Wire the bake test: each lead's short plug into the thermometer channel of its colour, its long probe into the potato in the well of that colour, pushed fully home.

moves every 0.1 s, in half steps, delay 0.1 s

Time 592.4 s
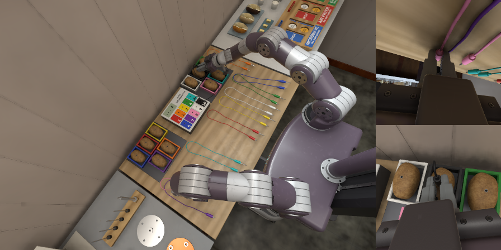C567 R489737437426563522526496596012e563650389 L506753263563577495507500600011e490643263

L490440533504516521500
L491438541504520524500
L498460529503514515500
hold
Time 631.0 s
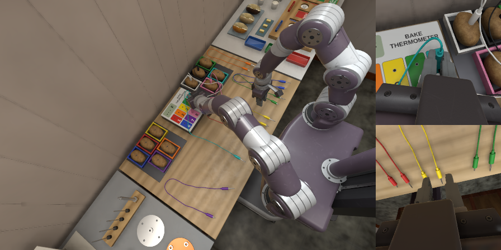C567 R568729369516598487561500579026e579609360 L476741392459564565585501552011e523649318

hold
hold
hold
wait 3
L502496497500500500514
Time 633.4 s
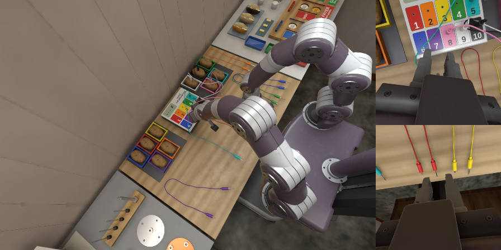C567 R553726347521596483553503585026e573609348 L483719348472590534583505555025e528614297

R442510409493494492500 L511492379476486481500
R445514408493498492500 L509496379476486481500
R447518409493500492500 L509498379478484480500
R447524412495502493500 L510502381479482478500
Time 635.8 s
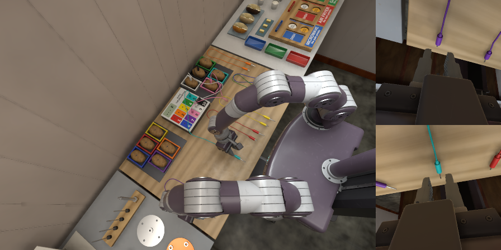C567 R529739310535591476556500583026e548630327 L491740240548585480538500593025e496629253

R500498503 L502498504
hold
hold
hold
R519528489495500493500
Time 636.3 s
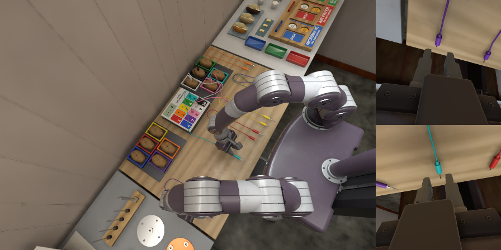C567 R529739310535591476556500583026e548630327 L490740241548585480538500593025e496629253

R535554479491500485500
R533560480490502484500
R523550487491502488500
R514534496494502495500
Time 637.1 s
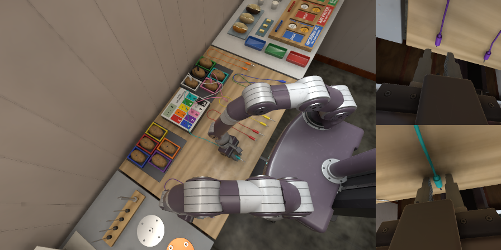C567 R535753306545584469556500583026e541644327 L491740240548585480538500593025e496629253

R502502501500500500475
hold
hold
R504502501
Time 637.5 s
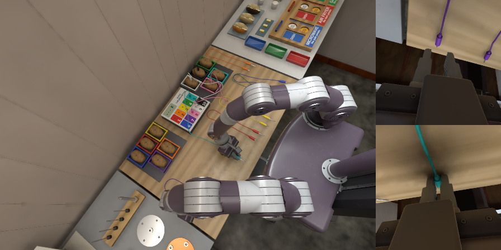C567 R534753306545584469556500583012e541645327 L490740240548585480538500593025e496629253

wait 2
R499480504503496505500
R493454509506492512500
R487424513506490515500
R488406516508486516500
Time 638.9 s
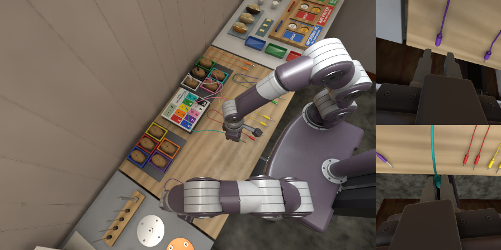C567 R530704317513599495532501595012e575603328 L490740240548585480538500593025e496629253

R514402547506500528500
R518406552502508527500
R523410559500512526500
R523414564502514527500
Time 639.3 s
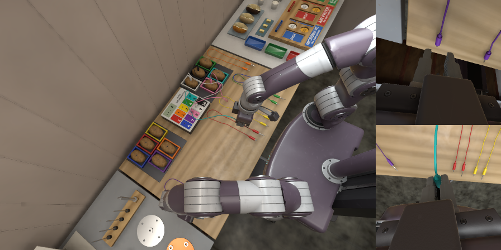C567 R533683327491600499532504595012e598594332 L490740240548585480538500593025e496629253

R523420574503520528500
R522428581506524525500e582490493 Le502500501
R523436590508526522500
R523446597509528517500
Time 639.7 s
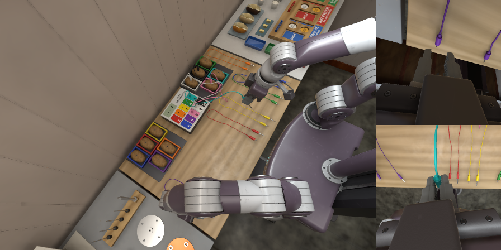C567 R538666342471596503544510589012e619591333 L491740240548585480538500593025e496630253

R526460602509532512500
R533470607509534507500
R540482608508536503500
R547494606504536498500
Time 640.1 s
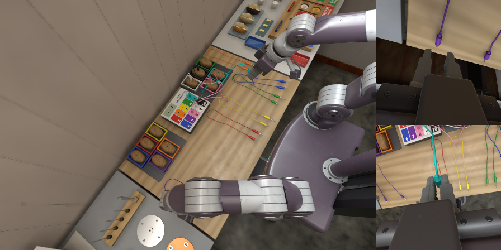C567 R543657364464592515562511578012e626591328 L490740240548585480538500593025e496630253

R550514601502532491500
R548538591498528486500
R535564576494520482500
R520586559491512483500
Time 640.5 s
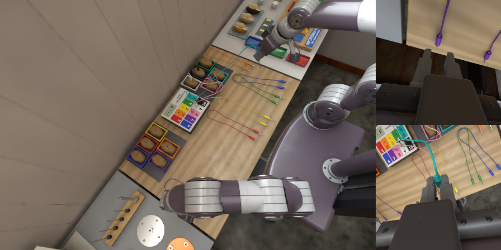C567 R553661385473594523578508562012e619591329 L491740240548585480538500593025e496630253

R503598541496504492500
R492600529508498503500
R483600525514494508500
R476598524514492508500
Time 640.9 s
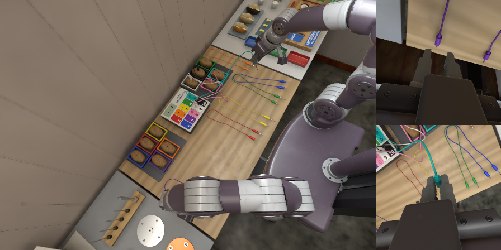C567 R554681395480596521581504558012e607592340 L490740241548585480538500593025e496629253

R464592533514490508500
R455586544514490508500
R449574554514492508500
R445562563513494510500
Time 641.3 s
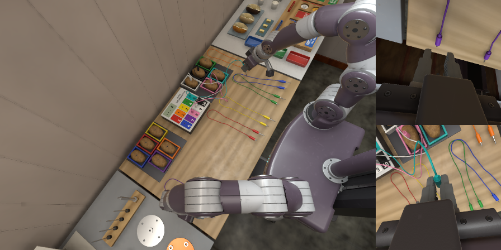C567 R545701402473592529577503564012e594598353 L490740240548585480538500593025e496629253

R440552570513494510500
R440546573514494508500
R445540566514496508500e462562541 Le498500499
R454532555512496507500
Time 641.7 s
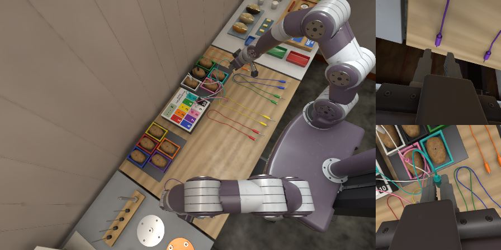C567 R532713417466587535573501568012e581609366 L490740240548585480538500593025e496629253

R475516531e487538513 Le498500499
R494504511
hold
hold
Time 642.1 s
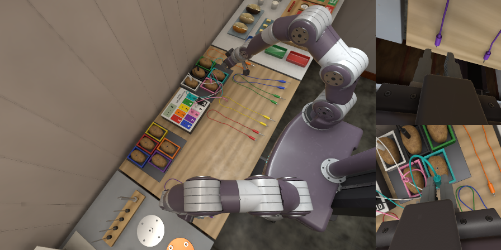C567 R525718424463584539572500570012e578617370 L490740241548585480538500593025e496629253

hold
hold
hold
R491502508509498507500 L522526492496498492500
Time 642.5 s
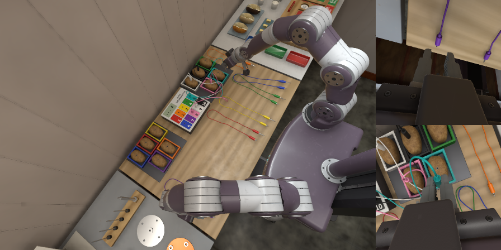C567 R525718424463584539572500570012e578617370 L490740240548585480538500593025e496629253

R479506517519498515500 L538552484492498484500
R476512517522498520500 L532554485492500484500
R480518515522496520500 L523546490494502488500
R481522508520494520500 L517534495496502492500
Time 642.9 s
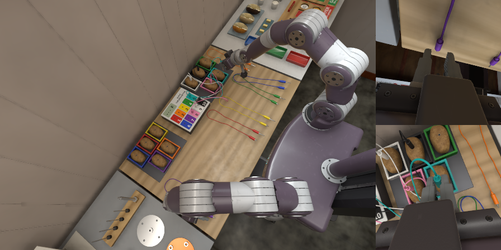C567 R521720427455576547571499571012e577621371 L496748238556580477537500593025e491639252

R489522507519496518500 L507518498
R495522509519500515500 L503506500500500500474
R497520508517500514500 L502502501
R498520503514498511500
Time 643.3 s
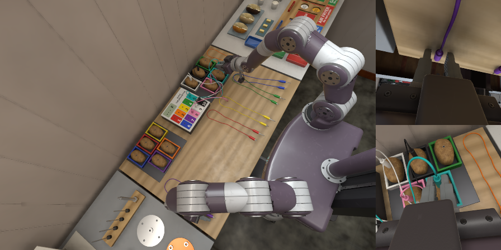C567 R518725429445562555569498572012e573629374 L498753238559577476538500593014e489644253

R501518498509498507500
R501516498
R501518498
R503522500
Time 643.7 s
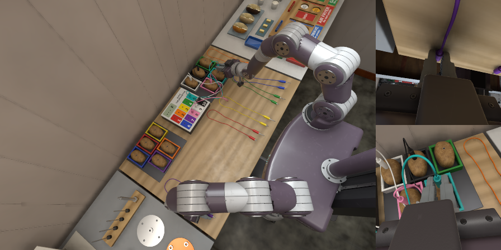C567 R517729430441555559569496573012e571635376 L498753238559577476538500593011e489644253

R503522500
R503522500
R504528498
R504532498
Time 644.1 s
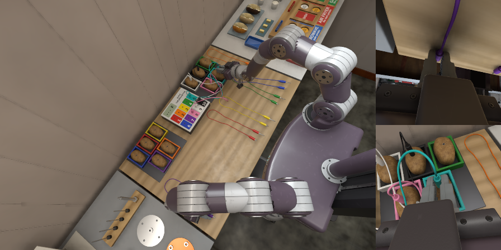C567 R517733430440554559569496573012e570639377 L498753238559577476538500593011e489644253

R505534497
R505542497
R505536497
hold
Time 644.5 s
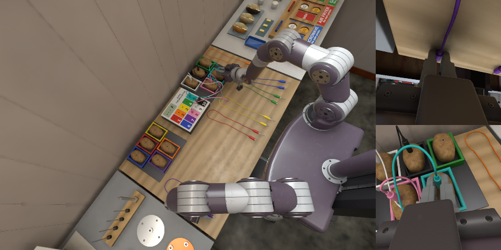C567 R517738430439552560569496572012e569644378 L498753238559577476538500593011e489645253

R504512498
R503500500
R501496498
hold
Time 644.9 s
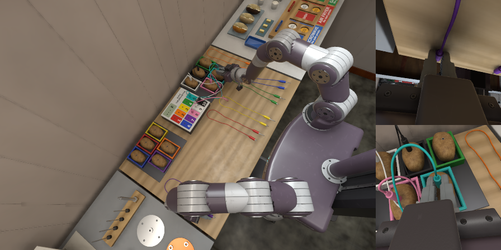C567 R517738430440553560569497573012e569643378 L498753238559577476538500593011e489645253

hold
hold
hold
R503496500500502500514 L498488503502498507500
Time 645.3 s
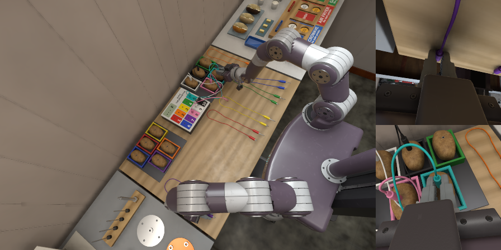C567 R517738430441555559569496573012e569642378 L498753238559577476538500593011e489644253

L494470511503496515500
L494446531505498519500
R504496498 L492430555505504522500
R509486495495498493500 L493428573507508526500
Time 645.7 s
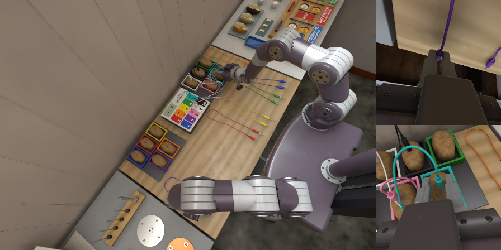C567 R517737430441555560569496572026e569642378 L496747241552583478537502593011e493635254

R517472488490498487500 L494434585510512526500
R529458477484498482500 L497444592515516527500
R540452468480498477500 L498450596517516526500
R550456463478498473500 L500456600520516526500
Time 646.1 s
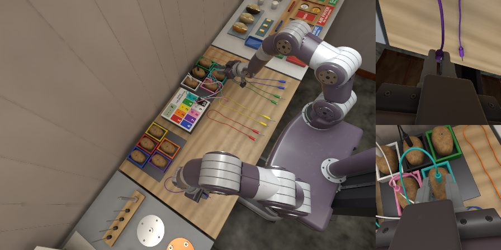C567 R522730426447566553568495573026e572632375 L494732261528594481546504589011e507617265

R554464461475500473500 L498460606521516525500
R558472462474500472500 L496464609524516524500
R559478460474500472500 L496468609524518524500
R562484460475500473500e519458489 L494472607521520525500e527488511
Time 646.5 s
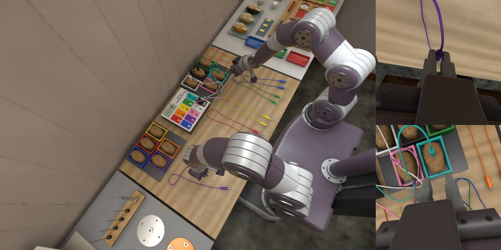C567 R534723418462584540567495574026e580618368 L493724284508599493556501583011e521608272

R565488460475500473500 L493474609520522523500
R565496460473500473500 L490476612520520523500
R567500461473502473500 L488480613521518525500
R567502461473502476500 L483484612524516524500
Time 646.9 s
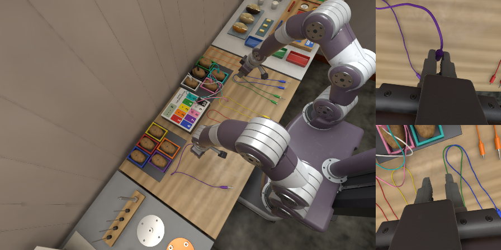C567 R548722409480595523566496575026e585611366 L491719308490599507568502573011e529605279

R567506461473502476500 L478488612525512523500
R565510460473502473500 L469494610525508523500
R564512461475500470500 L460500606525504520500
R563516463477498471500 L452506587525500517500
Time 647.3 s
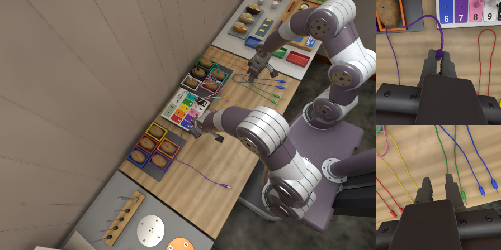C567 R562723400498600503566498575026e587609367 L484717333474593525573502568011e530608286

R563518463477498471500 L451508566522498515500
R562522460477498471500 L470506535513498510500
R561526461477498471500 L491500511
R560532463475498473500 L500498500
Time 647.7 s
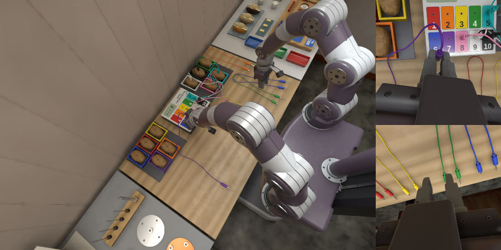C567 R575728393519597486565498576026e585612371 L476719345467587535572500569011e526614292

R555536469474496475500
R541540477477494477500
R526540483482494481500
R514524488490496490500
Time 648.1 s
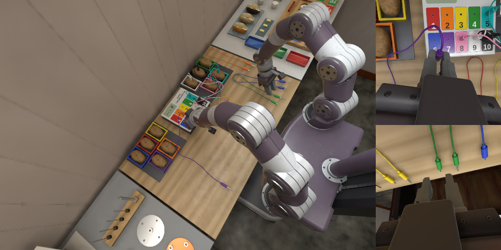C567 R585736387537588470562500578026e581622380 L476719345466587536572500569011e526614292

hold
R502498497
Re487496513 L502498497
Re486496514
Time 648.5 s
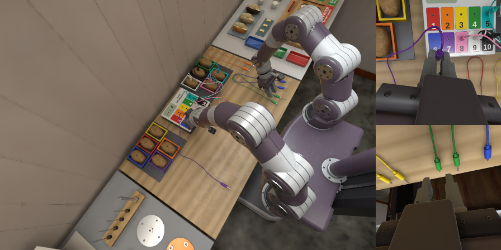C567 R587739386540586468561501579026e579626382 L476719345466587536572500569011e526614292

Re489498511
hold
hold
R517526485493502492500 L502500527510504510500
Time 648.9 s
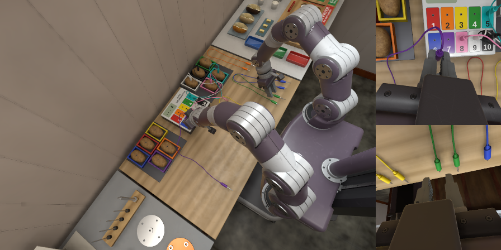C567 R586739386540586468561501579026e579626382 L476719345466587535572500569011e526614292

R531552474488502486500 L503508554519508518500
R529560477490500484500 L509538550524510521500
R521552483491498488500 L511562534527508524500
R510532490 L509570515527506524500
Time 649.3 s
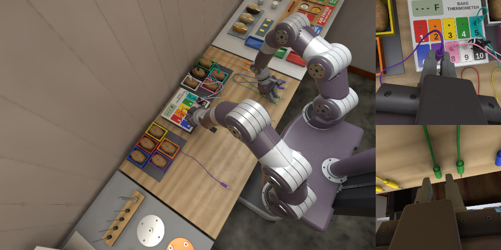C567 R591748383547580463562501579026e575636387 L477723353460579546575500566011e525619297

R502514494498500499474 L504564501522502520500
R501504496 L498542499514500511500
L492522504
R501500496502500501500 L484510510502500501500
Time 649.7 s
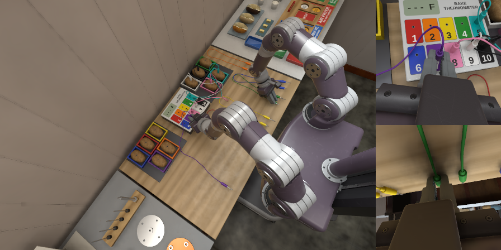C567 R592752382549578461561501579012e574642389 L477736356451564559577501564011e521633304

L482502514
L488502509
L496506502500498500500
L498512499
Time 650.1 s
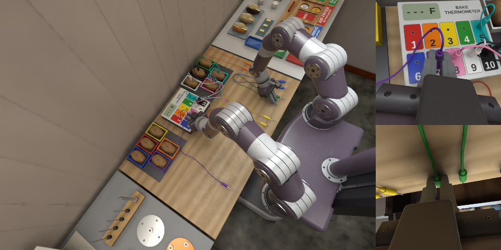C567 R592752382549578461561501579012e574641389 L474738358450564559577501564011e519636305

L501518496
L501520496
L502522497
L502526497
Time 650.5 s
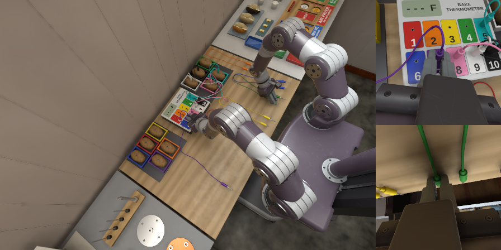C567 R592752382549578461561501579012e574641389 L474741358450563559576501564011e519638306

L504528495
hold
L504526495
L502514497
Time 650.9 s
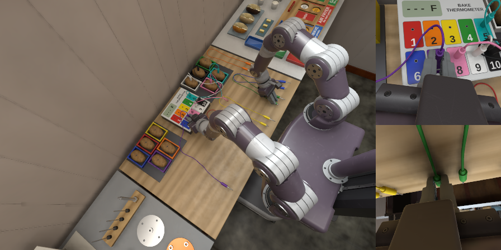C567 R592752381549578461562501579012e574642389 L474741358448561560576501565011e518641307

L501502498
L501498498
hold
hold
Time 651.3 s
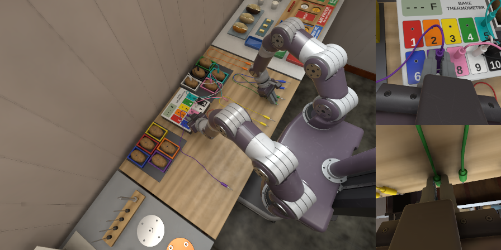C567 R592752381549578461562501579012e574642389 L474741359450564558576501564011e519639306

R490480503506500505500 L501498498500500500514
R478456505511500511500
R460438502513496516500
R441430497516492518500 L502494494498500499500
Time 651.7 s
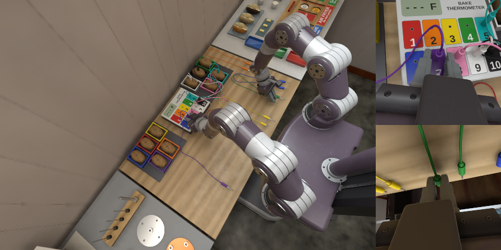C567 R589746383545583466561500579012e575635386 L474741359450564558576501564025e519639306

R425432495518490519500 L508480486492500494500
R415438492517486524500 L514462476486500489500
R409446489516484525500 L525450459480500484500
R406452490515486527500 L533446445475500480500
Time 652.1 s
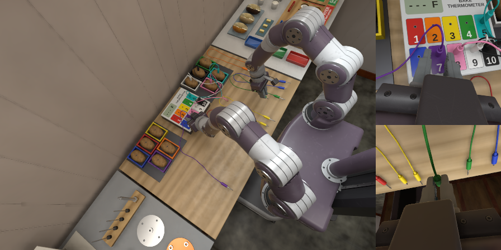C567 R572732382533593482553497585012e575619372 L476736355454571553576501565025e520633304

R402458489512488530500 L538452433473498476500
R397462488512488530500 L537460424471496475500
R393464490512488530500 L539472419470496474500
R392468491511490531500 L537480417470496474500
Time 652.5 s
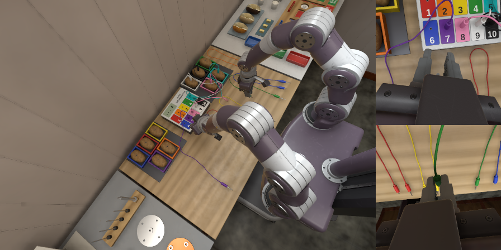C567 R550723379514599494545499589012e575612361 L484726340467587536575501566025e526617294

R392472491511490531500 L537486414470494474500
R391474493514488531500 L537492414473494473500
R390478495515490530500 L537498414473492473500
R388482496512492530500 L537502414473490473500
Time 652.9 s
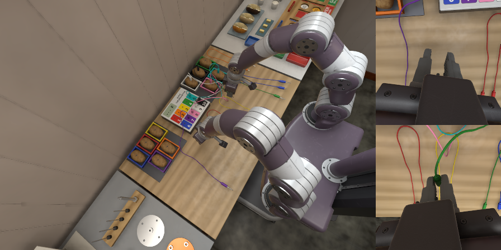C567 R526718378493600504538499593012e573610355 L492724322484597516573501569025e529610287

R389488499511492531500 L536506416474490472500
R389492505511496531500 L536510416474490472500
R389496512511498531500 L534514418473488473500
R392500517511500531500 L534516418473488473500
